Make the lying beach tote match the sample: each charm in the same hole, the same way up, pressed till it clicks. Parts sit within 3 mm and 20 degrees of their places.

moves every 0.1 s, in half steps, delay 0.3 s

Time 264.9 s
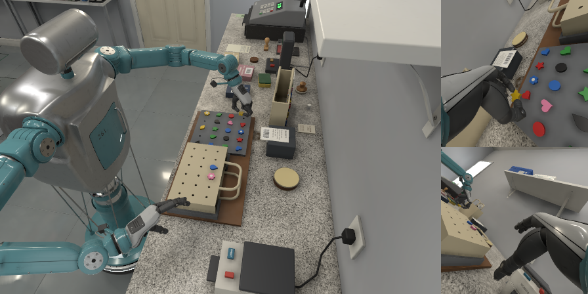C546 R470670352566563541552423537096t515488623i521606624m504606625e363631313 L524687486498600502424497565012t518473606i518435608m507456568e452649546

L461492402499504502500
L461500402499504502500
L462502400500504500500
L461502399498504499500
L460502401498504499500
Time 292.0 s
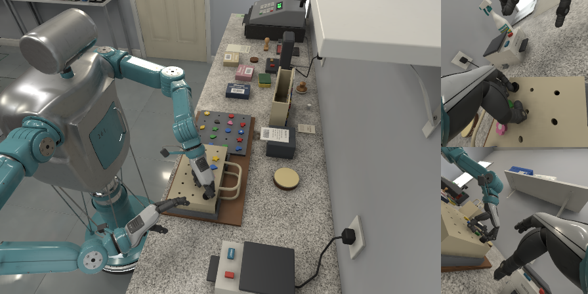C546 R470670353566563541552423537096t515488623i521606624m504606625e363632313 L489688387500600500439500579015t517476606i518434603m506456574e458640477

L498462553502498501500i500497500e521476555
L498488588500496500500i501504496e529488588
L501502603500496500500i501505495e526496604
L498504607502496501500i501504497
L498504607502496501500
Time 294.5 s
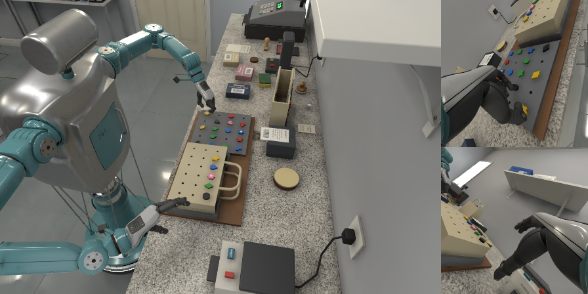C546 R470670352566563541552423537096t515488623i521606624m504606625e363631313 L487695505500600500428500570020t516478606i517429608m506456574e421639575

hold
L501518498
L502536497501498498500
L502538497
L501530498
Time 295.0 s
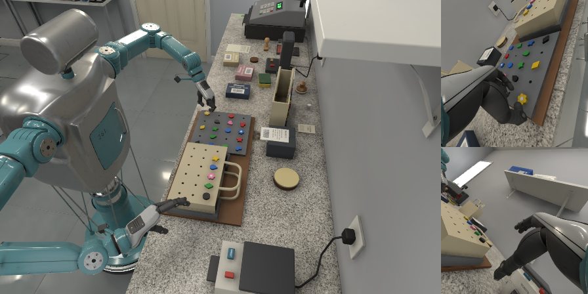C546 R470670352566563541552423537096t515488623i521606624m504606625e363631313 L487697507500600500428500570020t516478606i517429608m506456574e420639576

L500518500
hold
hold
hold
Lt501496501i501505500
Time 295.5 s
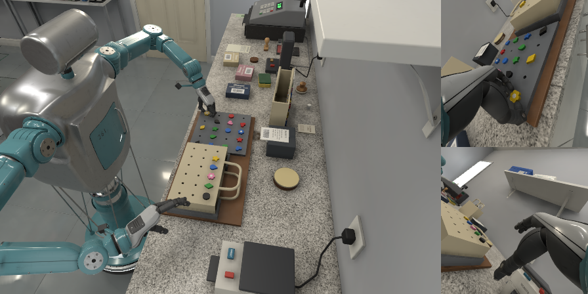C546 R470670352566563541552423537096t515488623i521606624m504606625e363631313 L487704507500600501428500569020t516478606i517429608m506456574e421641575

hold
Lt501497500i501505500
Lt500498500i500505500
Lt500498500i500505500
Lt500497500i500505500
Lt500500499i500501499
Lt500499498i500503498m500500498
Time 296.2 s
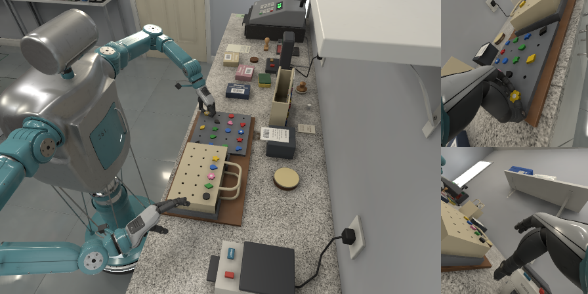C546 R470670352566563541552423537096t515488623i521606624m504606625e363631313 L487704507500600501428500569012t517474607i518435608m506456574e421641575

L500486500m501500497
L499462497t501496499i501504499
L501442479m500500497
L502436447m500500497e534486483
L504436423499498502500t500498499m500500497e552488473
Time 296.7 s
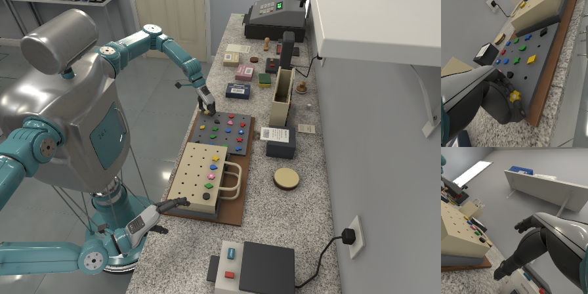C546 R470670352565563541552423537096t515488623i521606624m504606625e363631313 L487700507501600501427500569011t517473606i518437608m507456571e421640575

L503440410t499498499i500505498m500500497e561490465
L501452405500496500500e570490454
L502464401
L502480396500498500500m500499498
L503492394498498499500
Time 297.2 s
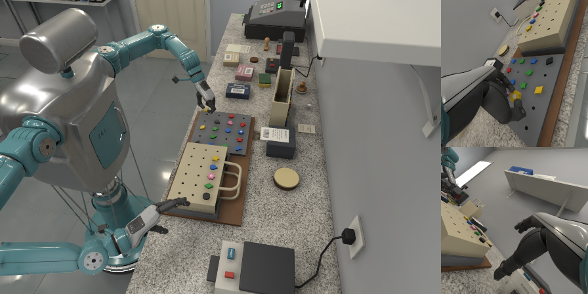C546 R470670352566563541552423537096t515488623i521606624m504606625e363631313 L487684487500600500426500568010t518472607i518436608m506456567e435637567

L502500393498496499500
L502502393
L502502393500498500500e555496405
L502504393500498500500e547494402
L501506402498498499500
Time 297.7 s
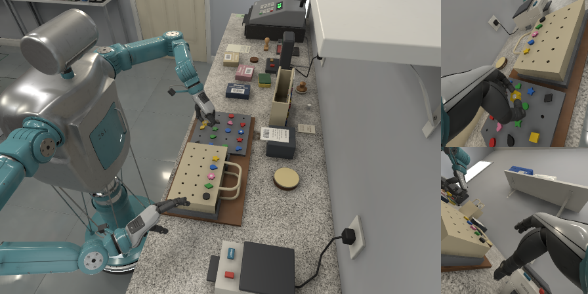C546 R470670352565563541552423537096t515488623i521606624m504606625e363631313 L488682459500600500425500566011t518472607i518436608m506455565e453638546

L503514418498498499500
L504514447
L503508476
hold
hold
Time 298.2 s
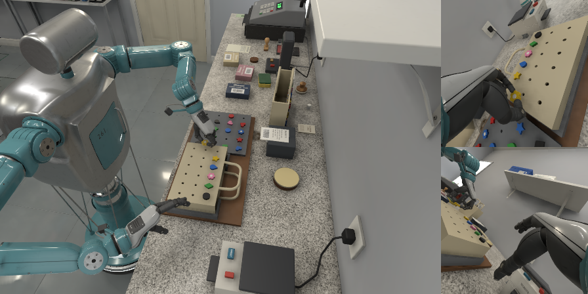C546 R470670352566563541552423537096t515488623i521606624m504606625e363631313 L489684436500600500423500564011t518472607i518436608m506455565e462638525

hold
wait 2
L502504501499502502500
L502510501501506503500
L502510501
L500510500
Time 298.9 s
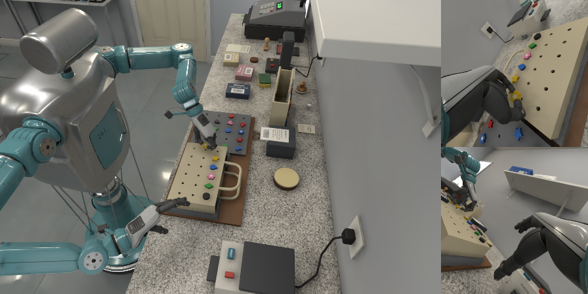C546 R470670352566563541552423537096t515488623i521606624m504606625e363631313 L489684435500600500424500565011t518472607i518436608m506455565e462639524

L500510500
L500510500
L500510500
L500510500
L500506500
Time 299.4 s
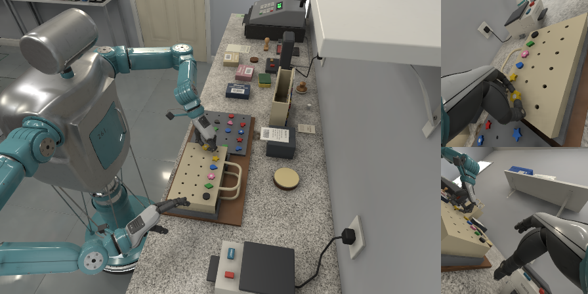C546 R470670352566563541552423537096t515488623i521606624m504606625e363631313 L489687435499600500425499566011t518472607i518436608m506455565e462640524

hold
hold
Lt499499499i500503499
Lt500499500i500501500
Lt500501500i500499500
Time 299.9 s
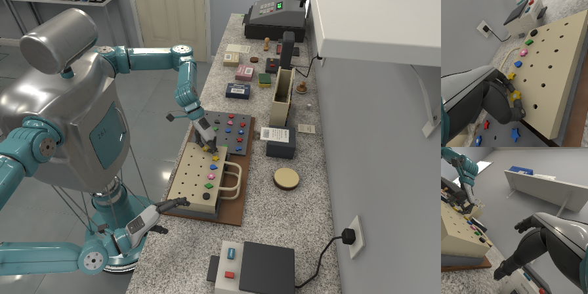C546 R470670352566563541552423537096t515488623i521606624m504606625e363631313 L489688435499600500425499566011t518472607i517436609m506455565e462641524

Lt500502500i500498500
Lt500503500i500498500
Lt500504500i500497499
Li500497499
Lt500501500i500497499m500501503
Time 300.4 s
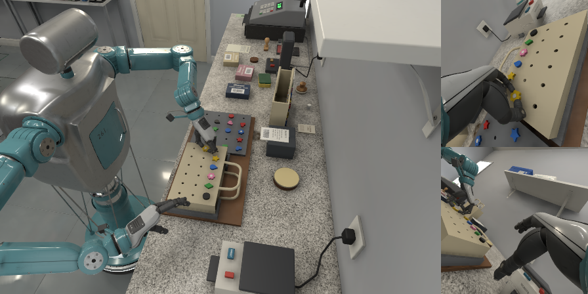C546 R470670352566563541552423537096t515488623i521606624m504606625e363631313 L489689435499600500425499566014t517474607i517434609m506455565e462641524

Lm500501506
Lm500500506
L500494500m500500506
L500480500
L497474505502500501500
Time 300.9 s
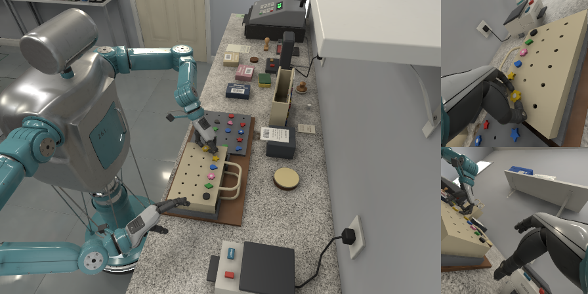C546 R470670352566563541552423537096t515488623i521606624m504606625e363631313 L489689435499600500425499566017t518476607i517430608m506456570e462641524

L487482513503500502500m500500501
L480494521505500503500
L478502524
L481508519e495496520
L489516510
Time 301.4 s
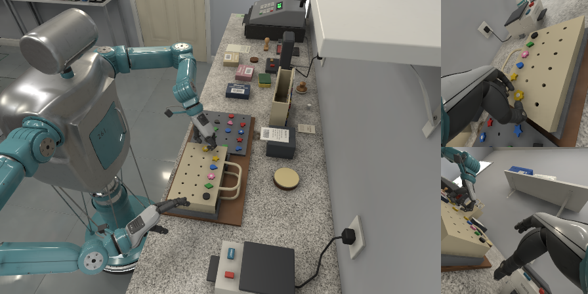C546 R470670352566563541552423537096t515488623i521606624m504606625e363631313 L487685438498600502425497566017t518476607i517430608m506456574e462639526

L499522502
L500526500
L500530500
L499538502i499499502
L498540503i499498504
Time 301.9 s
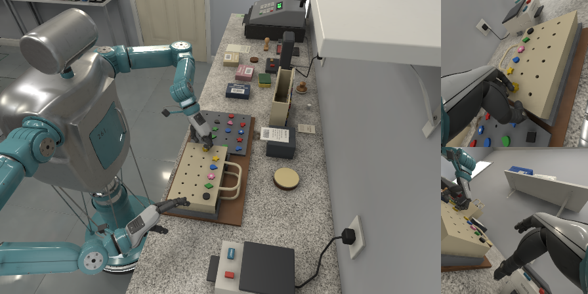C546 R470670352566563541552423537096t515488623i521606624m504606625e363631313 L485687440498600502425497566016t518476607i518432606m506456574e461640529

Li498496506
L494536506i498495507
Li498494508
Li498493509
L494514506t499499500i498495506
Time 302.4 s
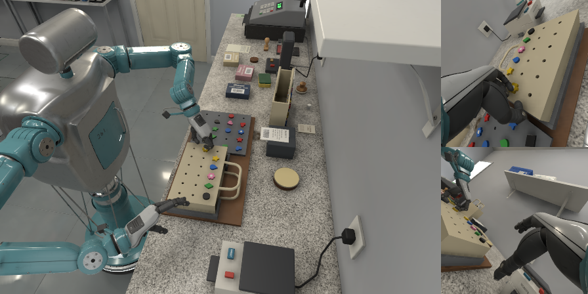C546 R470670352566563541551422537096t515488623i521606624m504606625e363632313 L485689439500600500425501566015t518476607i518434603m506456574e461641529

L495472504t500494498i500500503m500500499
L496450507506494506500t500487495i501509498m500500497
L495460516502480501500t502481492i503517492
L490488524500470500500t500503501i500499501m500500502e498484508
L491504527501466498500m500500502
L492506528501466498500i498490505m500500502
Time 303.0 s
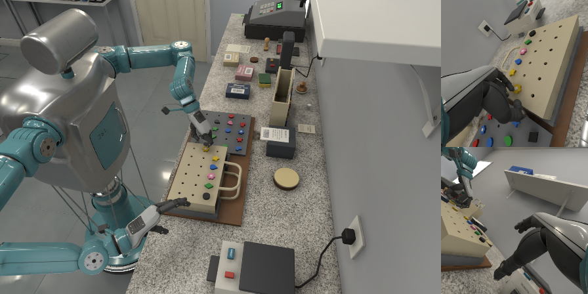C546 R470670352565563541552423537096t515488623i521606624m504606625e363631313 L484682441498600502423497564006t517468604i518437605m506456572e461637529

L492506528501466498500m500500501
L491506527498466499500
L491506527498466499500
L491506527501466498500
L491506527501466498500
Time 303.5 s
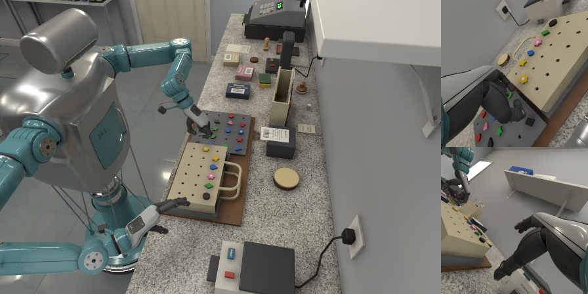C546 R470670352566563541552423537096t515488623i521606624m504606625e363631313 L482682448499600501407498537013t517473606i517433608m506457574e460637531

L491506527501466498500
L491506527500466500500e502498497
L492504521500474500500
L497502510500486500500
hold
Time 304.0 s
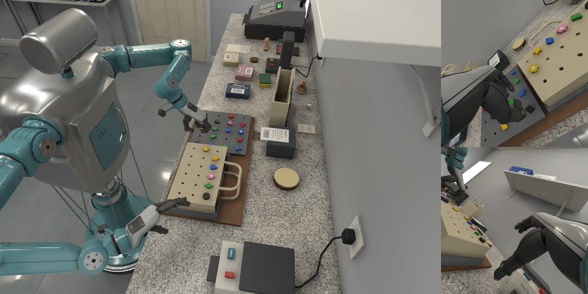C546 R470670352566563541552423537096t515488623i521606624m504606625e363631313 L479684456500600500400500506013t517473606i517433608m506457574e461638530

hold
L500500500
L500512500
L500536500
L500558500
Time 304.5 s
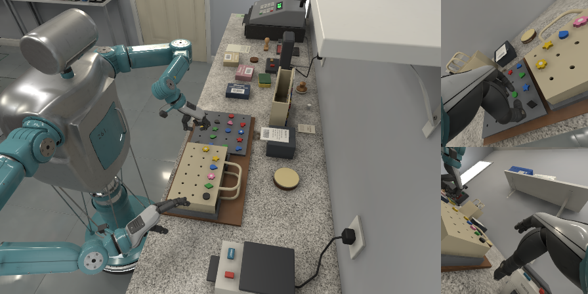C546 R470670352566563541552423537096t515488623i521606624m504606625e363631313 L478684458500600500400500496013t517473606i517433608m506457574e461637530

L500570500501502498500
L500568500
L500556500e497524498
L500536500
L500516500
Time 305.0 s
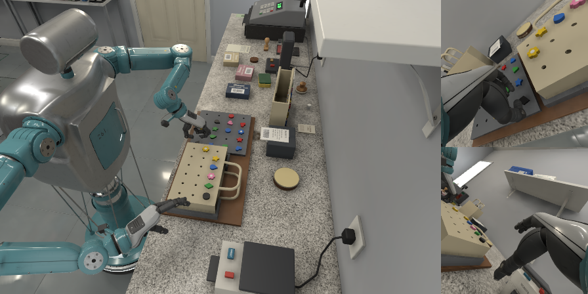C546 R470670352566563541552423537096t515488623i521606624m504606625e363631313 L479699458500600501400500497013t517473606i517433608m506457574e460646530

L500504500
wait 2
Lt500495500i500505500
hold
Li500505500
Li500505500
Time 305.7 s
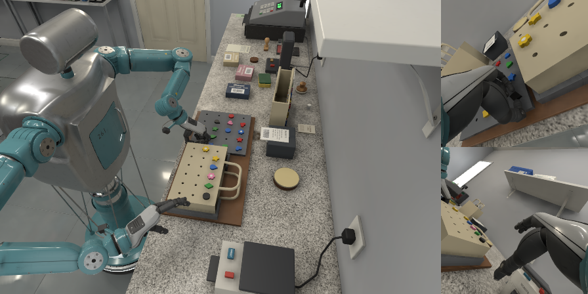C546 R470670352566563541552423537096t515488623i521606624m504606625e363631313 L478703458500600500400500497012t517473606i517433608m506457574e460648530

Li501505500
Lt500503500i500501499
Lt500500499i500502498m500500498
Li500501498m500500497
L500490500t501496499i501503499m500500497
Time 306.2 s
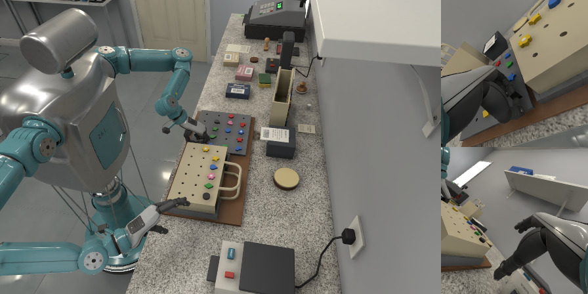C546 R470670352566563541552423537096t515488623i521606624m504606625e363631313 L478703458500600500400500497006t517470606i518439608m506457574e460647530

L500468500m500500497
L500450500500504500500m500500497
L498444499500514500500m500500497
L500444500500524500500i500504499m500500497
L500446500499532502500m500500497
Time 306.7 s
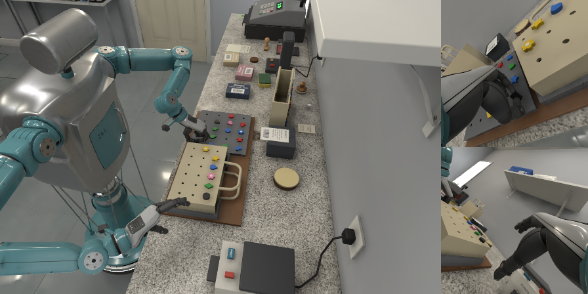C546 R470670352566563541552423537096t515488623i521606624m504606625e363631313 L479697458501600500400501498005t518469606i519439608m507456570e460645530

L500452496499536502500e490466532
L505460489500536500500e493470519
L506470478500536500500e497480510
L510480468500536500500
L511490462500536500500
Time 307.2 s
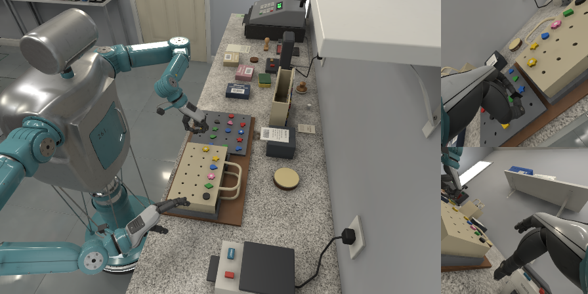C546 R470670352566563541552423537096t515488623i521606624m504606625e363631313 L479684456500600500404500526005t518468606i518439608m507456566e458636537

L511498455500536500500
L512502449499536502500
L513502447497536501500
L512502449498536499500
L514502450500536500500
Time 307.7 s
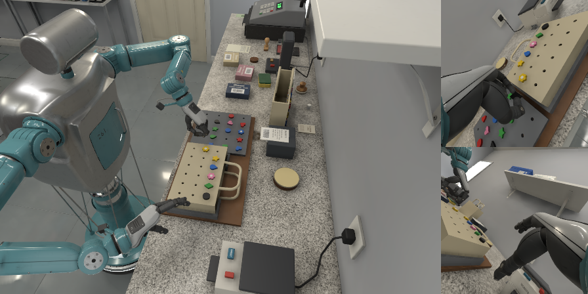C546 R470670352566563541552423537096t515488623i521606624m504606625e363631313 L482682446500600500418500557005t518468606i518439608m507456566e460635533

L514504450500536500500
L514506450498536499500e509500466
L511508451498536499500
L512510453500534500500
L510512464500526500500
